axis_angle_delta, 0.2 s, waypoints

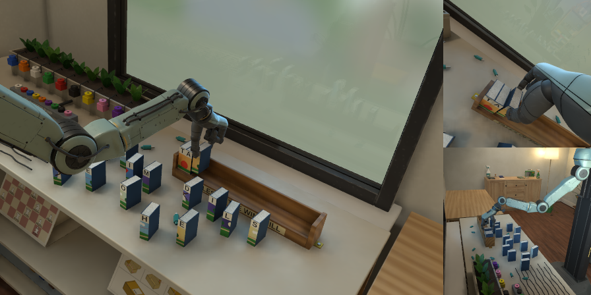R 804 -167 889, 1 4 -100, 100 -7 1, 33, tips 20 20 149, 20 92 150, 8 54 76, -14 52 68. Base. Camera -196 -729 1591, 77 38 -52, 51 -85 12

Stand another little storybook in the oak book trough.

position: 0.1 0.3 -1.4; rotation: -0.43 -0.90 -0.13 0.3; gripper: 1.8; thumb: 0.1 1.4 -0.2; index: 0.2 -1.4 -0.2; middle: 0.0 0.0 0.0; ring: 0.0 0.0 0.0
